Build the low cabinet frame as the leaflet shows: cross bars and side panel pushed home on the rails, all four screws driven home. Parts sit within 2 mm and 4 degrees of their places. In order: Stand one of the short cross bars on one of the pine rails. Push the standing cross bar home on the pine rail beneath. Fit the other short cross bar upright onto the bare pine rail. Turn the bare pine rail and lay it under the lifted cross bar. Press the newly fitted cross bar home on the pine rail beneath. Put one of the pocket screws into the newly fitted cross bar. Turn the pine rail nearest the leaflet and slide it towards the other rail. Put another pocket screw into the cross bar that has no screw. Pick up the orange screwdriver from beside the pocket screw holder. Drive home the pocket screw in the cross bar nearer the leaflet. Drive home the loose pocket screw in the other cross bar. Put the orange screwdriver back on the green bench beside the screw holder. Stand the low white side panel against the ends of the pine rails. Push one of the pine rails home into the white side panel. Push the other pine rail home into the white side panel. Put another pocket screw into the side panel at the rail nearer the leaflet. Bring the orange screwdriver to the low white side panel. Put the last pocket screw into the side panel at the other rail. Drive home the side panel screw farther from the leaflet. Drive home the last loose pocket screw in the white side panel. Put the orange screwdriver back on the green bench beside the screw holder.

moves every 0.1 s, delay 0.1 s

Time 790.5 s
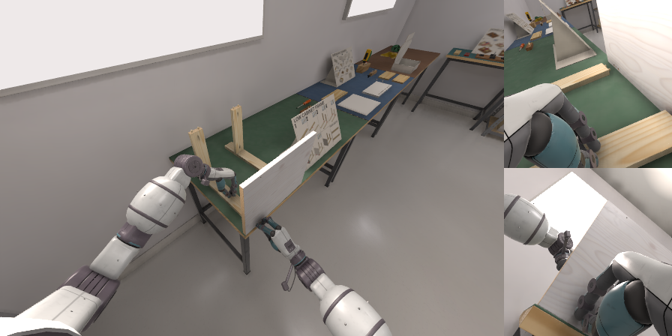C546 R508678339439534572478406526000t521558648i536562654m504558651e604648205 L474672376518597481428500430000t522452653i533436655m509436655e392639271 E502546

Rt500497501i498499500m503503502 Lt500494498i499504498m500503498
Rt499491503i500502501m502505503 L500501500t501484494i498509497m499508496
Rt498491502 L500503501t502486494i498508497m499507496
Rm500504502 L500505500t501489496i499506498
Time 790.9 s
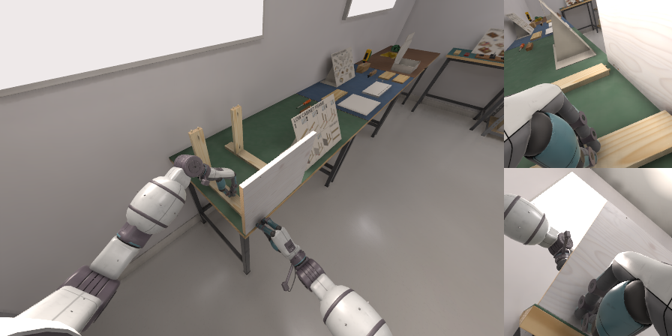C546 R508678339439534572478406526000t522556649i535563655m507560653e604648205 L474672376518597481428500430000t521448652i533437655m509437654e392639271 E502546

Rt499492501 L500506500t501497499i500502499m500501499
Ri501502501m499505502 L500506500t500499500i500500499m501500500
L500507500t500500499
L500508500t500499500m500499501
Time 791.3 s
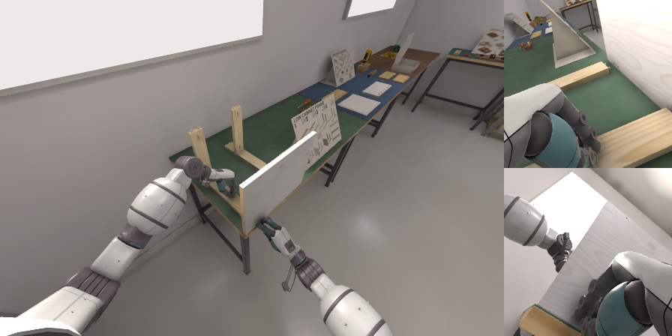C546 R508678339439534572478406526000t521550650i535563655m507564655e604648205 L474674376518597482428500430000t521449653i534437654m509438653e392639271 E502546

Rt501510497i499498498m500495497 L500510500t500499499i500501500
Rt503521493i497492496m500489494 L499512499
Rt504526490i496488494m500487492 L498514499
Rt503519493i497491496m500491495 L498514499
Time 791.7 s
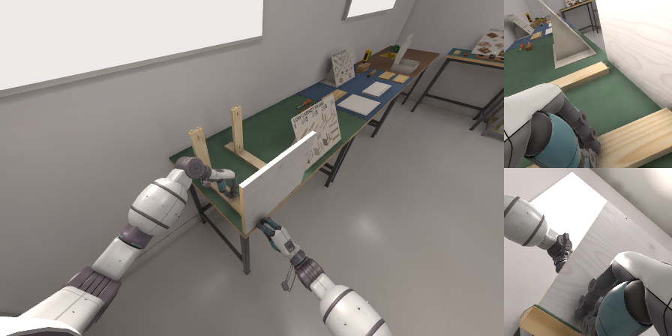C546 R508679340439534572478406526000t521555649i535563654m506561653e604648206 L475675377518597482428501430000t521451652i534437654m508439651e393639271 E502546

Rt501510496i498494498m501496498 Lt501493498i499503499m500499502
Rt500501499i498497499m502501501 Lt502482494i498508497m499504500
Rt499494501i499500500m502504502 Lt504471488i496513494m499509496
Rt498491502i500501500m501505502
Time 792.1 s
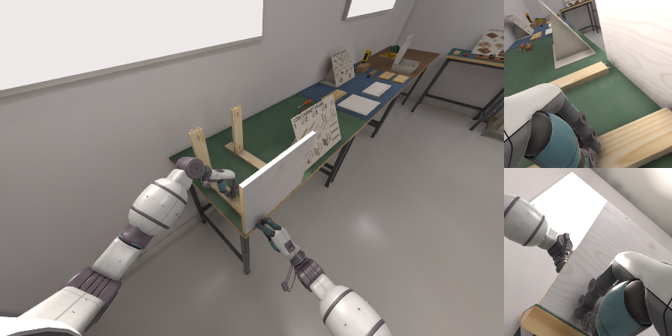C546 R508679339439534572478406526000t522557649i535564655m506560652e604648206 L475675377518597483428501430000t522449652i534438654m508440651e393639272 E502546

Ri500501501 L496513499
Rt499493502m500504502 Lm499509497
Rt499497501
R498499504t501510497i498495498m500495498 L496514499
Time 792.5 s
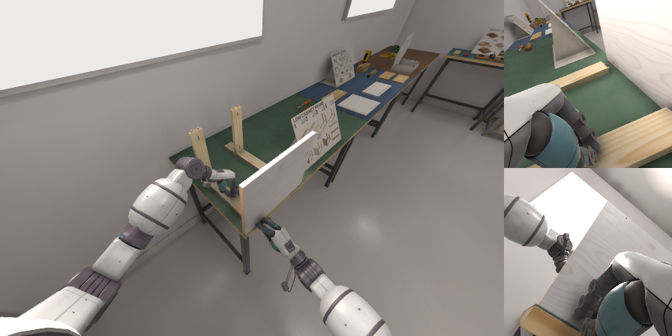C546 R508679339439534572478406526000t521549650i535565655m507564654e604648206 L475675377518597483428501431000t522447652i532437654m508440650e393639271 E502546

R496499506t503521492i497489495m499490494 L496516499
R494500507t504526490i496487494m499487493 L497516499
R493501507t502517494i498493497m500492496 L497517499
R492501508t502508497i499497499m502497499
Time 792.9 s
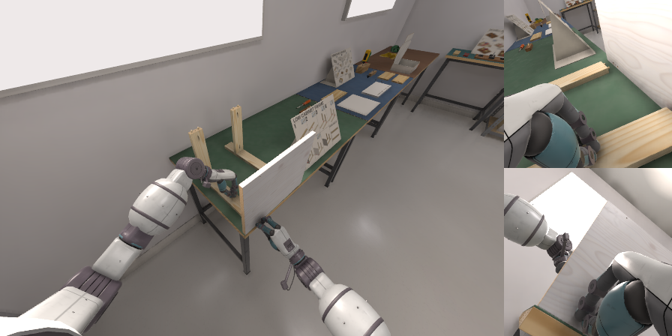C546 R507678341439534572479406526000t520556649i534561654m504559652e603649207 L475675377518597483428501430000t522447652i532437654m508441650e393639272 E502546

R491501510t501500500i500501500m503502501 L498517498
R491501511t500494501i501504501m502505502 L500517497
R491501511t499494501i501505502 L501517496
R492501511 L502516495
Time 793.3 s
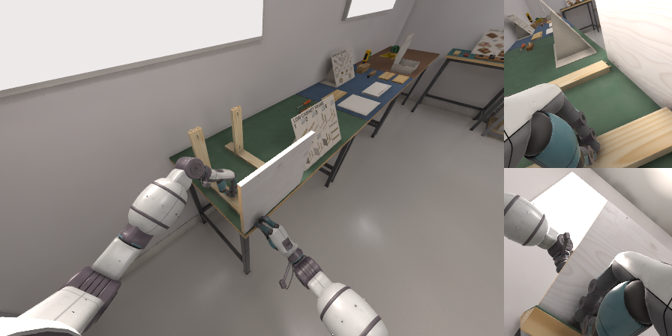C546 R506678342439534572478406526000t520552650i534560653m507562653e603649208 L474675378517597483428501430000t521446651i532437654m507441650e392639272 E502546

R492502511i502507503
Ri503508503
hold
L502516496
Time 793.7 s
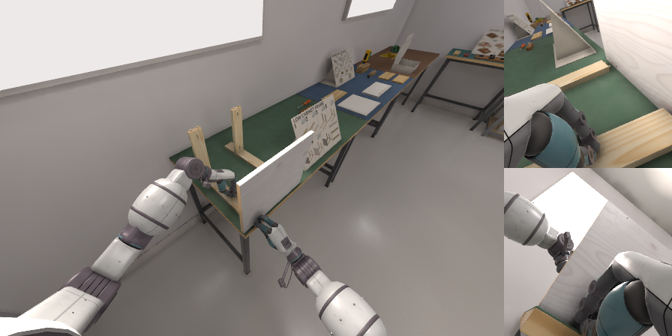C546 R505678342439534572478406526000t519549650i533558653m507564654e602650209 L474675377517597483428501430000t521446651i532437654m507442650e392639272 E502546

Rt500498500
Rm500500501
Rm500499500
hold
R497503505
R502503500
R508502495 L501513496
R512501491499500500500t501508497i501502500m500495497 L501508497
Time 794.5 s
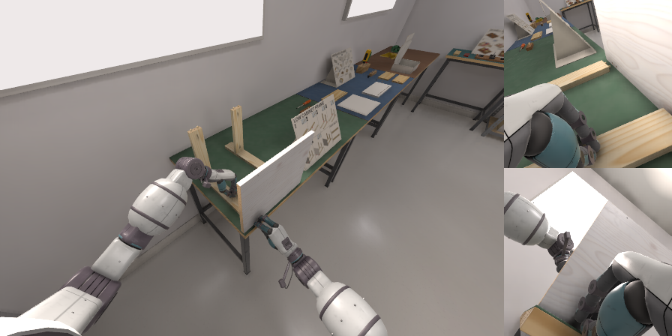C546 R506678341439534572478406526000t519549650i535562654m507563654e603649208 L475675377517597483428501430000t521446651i532437654m507442650e393639271 E502546

R518499492496497499500t502520492i498491496m499490494 L501500499e503502499
R523496497490491498500t503525489i496487494m499487493 L502489501
R525492505484488497500t499487503i500505502m501502502 L505482506500500500500t503482492i499509496m500502499
R523492510481488497500t499486504 L510479512502500501500t500508501i502487501m501488502
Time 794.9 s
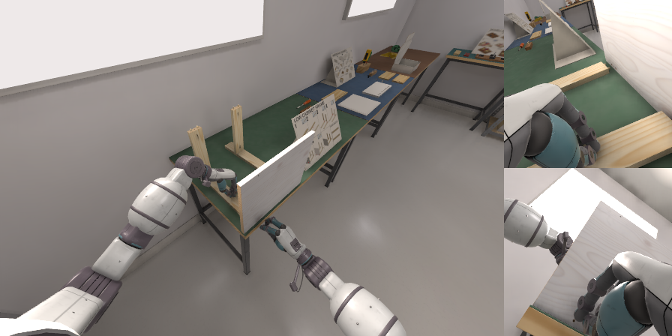C546 R514677338435541564474409533000t520558647i535560653m504559652e613644207 L475672376518597482428500430000t522446651i533437654m507441651e394639271 E502546

R520494512478490497500i501506503 L514487514502501501500t500534503i502462502m502456505
R518494512477492497500t498491503i500502501 L516491516502501501500t500542503i501457501m502451504
R517494513477495497500t500497501 L516492518502500501500t499539501i500472500m501463501
R516494513477498497500i499499499 L517494518503500500500t499523499i499484498m500484498
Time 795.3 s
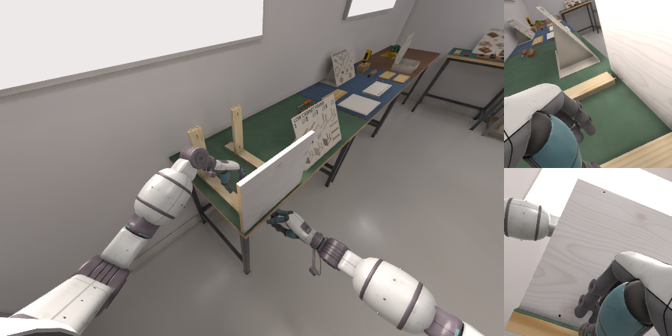C546 R521675342430560540465423554003t519542652i535567656m508564655e635627225 L481666383516598485428501431058t522478654i535400656m509399656e396638278 E502546

R516495513477501496500t501501500i499499499 L516497519503499500500i499493499
R515494513477504496500t501501501 L516498520503499499500
R514496512477506496500t501501501 L516498520503499499500
R512496512478508497500t501502501m501500499 L515500520503499498500
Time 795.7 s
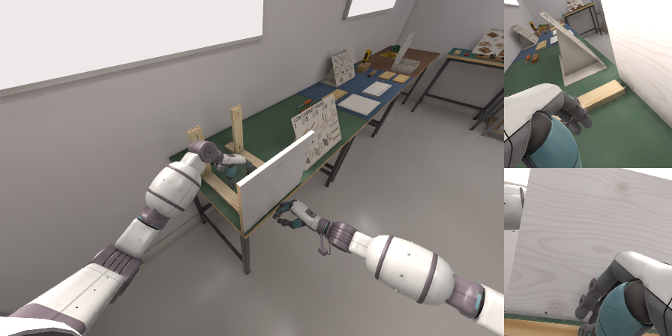C546 R527673347434572521465446576002t519542652i534565655m508564655e647611240 L487664391516598489428504430083t521494653i534390655m509390654e403637284 E502546

R511497512480511497500t501503500i500499500 L516500521503499498500
R509499511481513497500t501504500 L515502521503499498500
R507500510483515498500t501504500 L516501521
R506501510485517500500t501504501 L515502520502499499500
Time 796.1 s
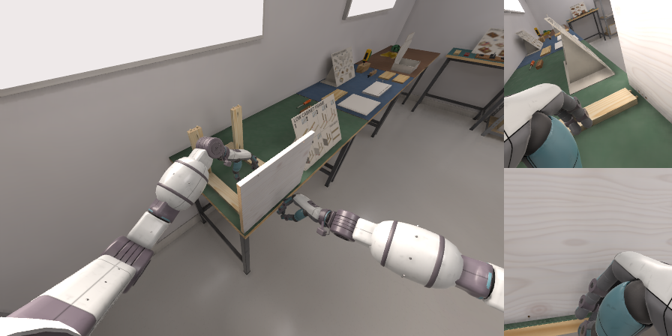C546 R532673351439579509477471593000t520545653i534564655m509564654e651601248 L494663400519598492429508430084t521494653i534390655m509390654e409636290 E502546

R503503508487519502500t501504501e488525486 L517503520502499499500
R502504508490521503500t501504500e484532479 L517503520
R501505506493521505500t501506498i499497499m500498499 L518504520
R501506505496522508500t502514495i498493497m499494497 L517503520
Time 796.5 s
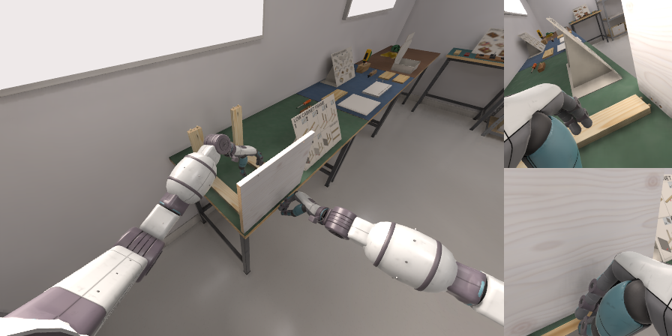C546 R533673355439578512503487599000t521549654i534564655m509564654e647609244 L500664408520598494430510430084t521494653i534390655m509390654e417634296 E502546

R500507504499521510500t503526488i496487494m498488493 L518506519
R499507502501521511500t502520492i497491496m499491495 L518506520500499501500
R499506502503520513500t502512496i498495498m500495498 L519506519499499501500
R499507502504519514500t501503499i500499500m500499500 L518509518498500502500
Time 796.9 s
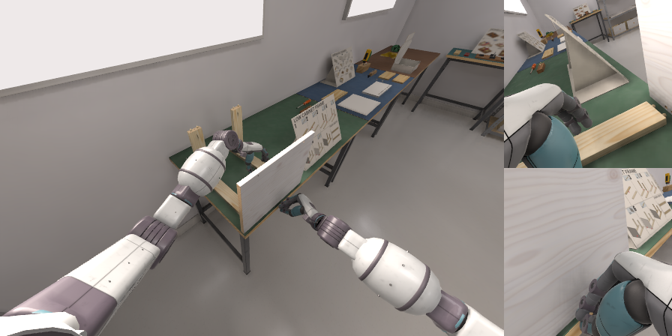C546 R533675357433569528532493594000t521553652i533562654m508562653e636626231 L508666416519598494430509429084t521494653i534390655m509390654e425630303 E502546

R499506502505518515500t500498500i501501500m500501501 L518511517498500503500
R499505502505517516500 L518512518498499504500
R498506502505515515500 L516512516498499504500
R498505502505512513500 L513511512498499504500
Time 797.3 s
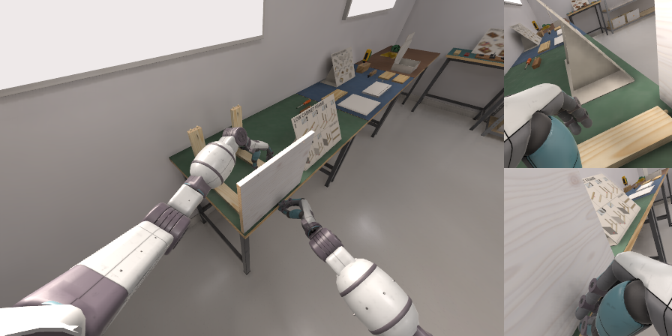C546 R532675360429552547554498584000t521550652i534564654m509563654e616643213 L515670423515598490430504429084t521494653i534390655m509390654e435625310 E502546

R498504502504508509500e460518479 L508508508498499503500
Rt500501500i500499500
R500501500501502501500 L500502501
Ri499499500
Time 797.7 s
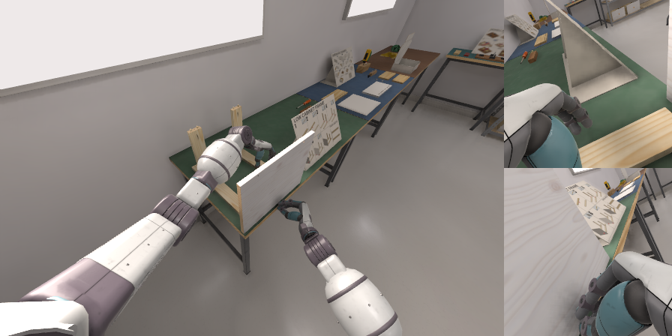C546 R532676361428542555561500579000t521550652i534564654m509563654e600650204 L517672426512598487430500428084t521494653i534390655m509390654e441621315 E502546

Ri499499500
hold
hold
Rt500502500m500499500 L505512500t500496500i500503500m500504500
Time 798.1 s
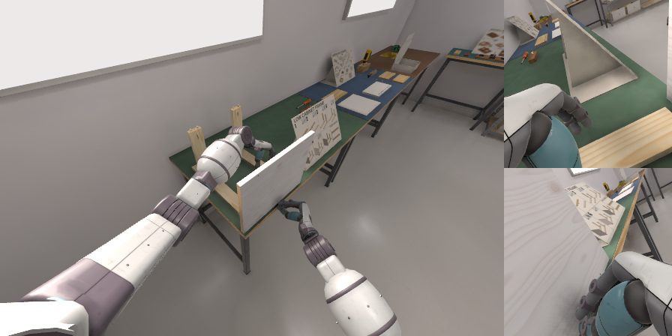C546 R532676361429542556562500579000t521550652i534564655m509563654e599650203 L517672426512598488430500428084t521494653i534390655m509390654e441621314 E502546

L509522500500501500500t500495500i500504500m500505500
L508525499t500495500i500504500m500505500
L503516501t500498500i500501500m500501500
L499511500t501492500i499503500m500502500
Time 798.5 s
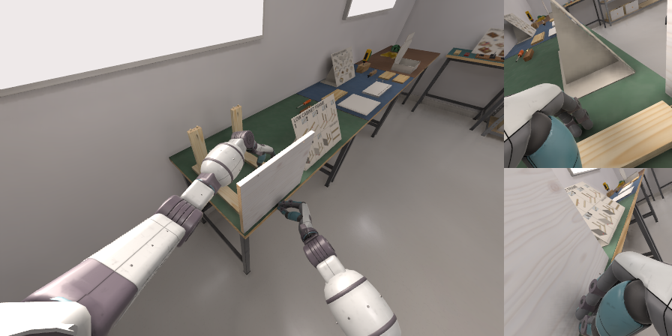C546 R532676360429542556562500579000t521550653i534564655m509563654e599650203 L520679426512598488430500429075t521490653i534394655m509396654e444621314 E502546

L499512499t501486499i499506500m499504500
L499512499t501485500
L499513500t501488500
Lt501482499i500506500m499509500
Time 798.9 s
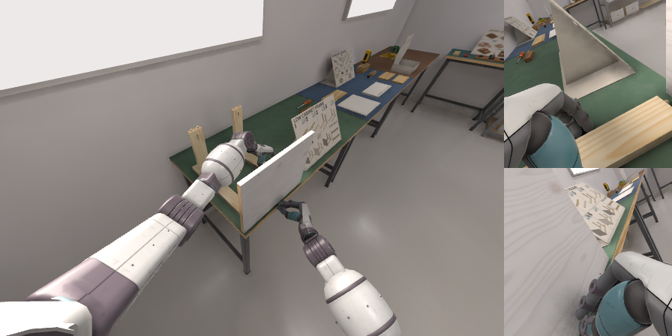C546 R532676361429542556562500579000t521551653i534564655m509563654e599651204 L520679427513599489430501429065t522483653i533399655m509396653e445621315 E502546

Lt501476496i500509499m499512499
Lt501476496
Lt501471494i499516498m499516499
Lt501472494
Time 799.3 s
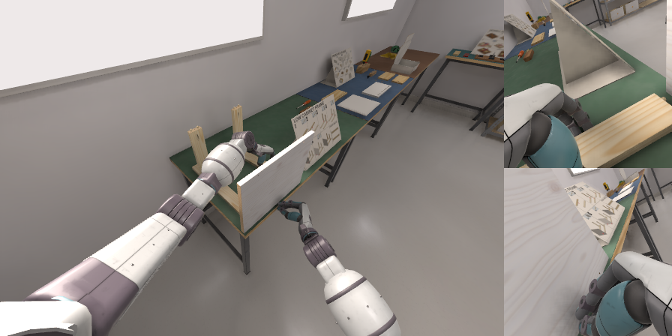C546 R532676361429542556562500579000t521551653i534564655m509563654e599650204 L520679427512599488430500429055t523478653i533401654m509402652e445621316 E502546

hold
Lt501471493i499516497m500515498
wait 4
L498509498
L498505499
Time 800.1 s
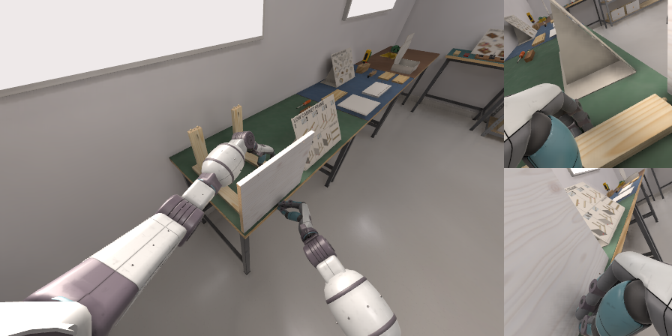C546 R532676361429542556562500579000t521551653i534564655m509563654e599650204 L520679427512599489430501429054t523478653i533403654m510405653e445621315 E502546

L498502499
L499500500
hold
hold
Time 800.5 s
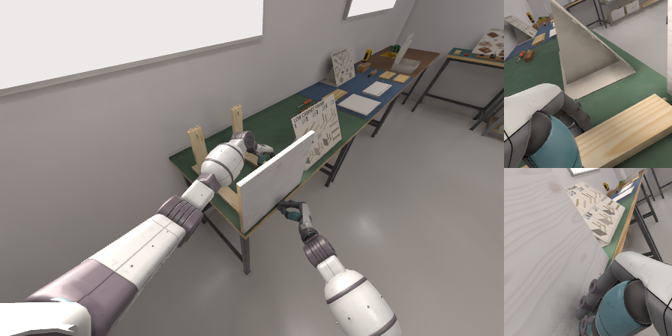C546 R532675360429542556562500579000t521551653i534564655m509563654e599650203 L520679426512599489430501429054t523478653i533403654m510405653e444621314 E502546

hold
hold
L499501499
hold
hold
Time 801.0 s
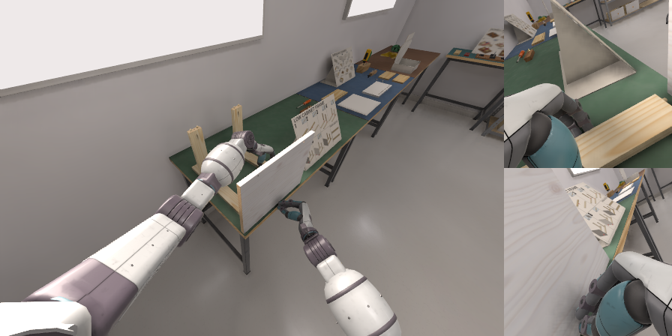C546 R532675361429542556562500579000t521551653i534564655m509563654e599650203 L520679426512599488430500429054t523478653i533403654m510405653e444621314 E502546

L499501498
L499501496500502500500
L498501494
L498501492499503500500
L497501491499503500500
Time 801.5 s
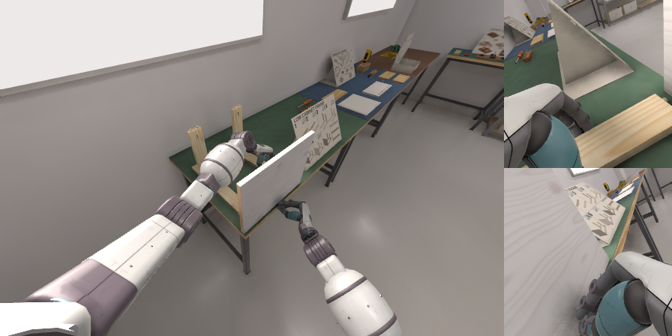C546 R532675361429542556562500579000t521551653i534564655m509563654e599650203 L519679425512599489429500430054t522478653i533403654m509405653e443622314 E502546

L497501491499504499500
L498501491499504499500
L498500492499503500500
L498500494499502500500
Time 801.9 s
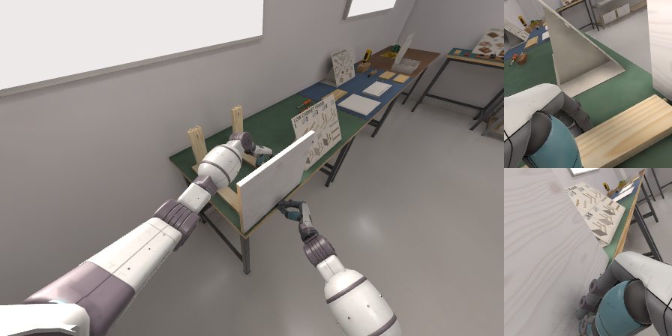C546 R532675361429542556562500579000t521551653i534564655m509563654e599650203 L518679422512599488426501433054t522478653i533403654m509405653e441623312 E502546

L498500495499502500500
L498501497
hold
hold
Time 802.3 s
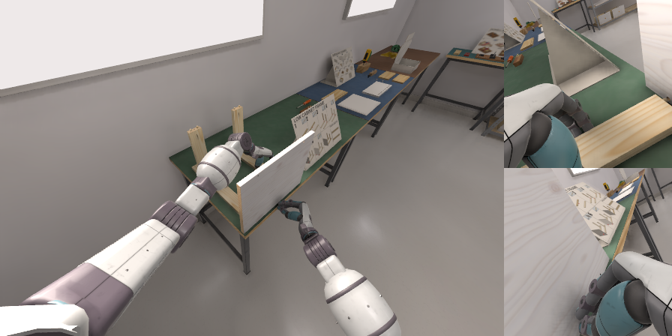C546 R532675360429542556562500579000t521551653i534564655m509563654e599650203 L518679420511599487424500435054t522478653i533403654m509405653e439624311 E502546

hold
Lt503470494i499515498m499515497
hold
L500501499
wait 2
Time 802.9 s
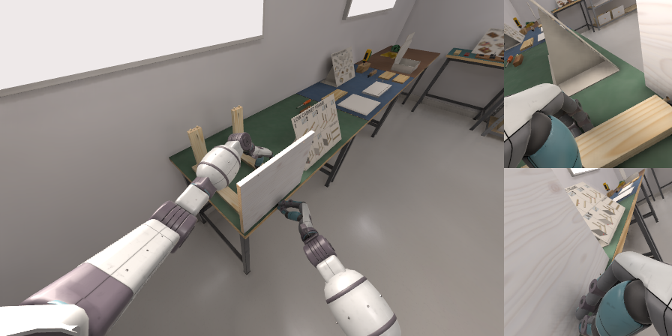C546 R532676360429542556562500579000t521551653i534564655m509563654e599650203 L517679420511599487424500435054t522479653i533403655m509405653e439624311 E502546

R499500501 L501501499
R498500503
R496500504 L502501500
R496501503 L502501500
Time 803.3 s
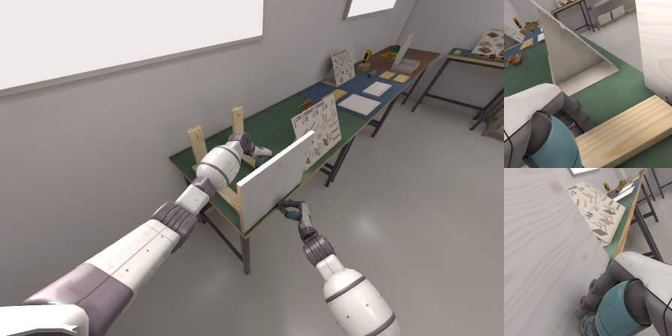C546 R531676361429542556562500579000t521551653i534564655m509563654e599651204 L518679420511599487424500435054t522479653i533404655m509405653e440624311 E502546

R497501502 L502501499
hold
L502501498
L502501498
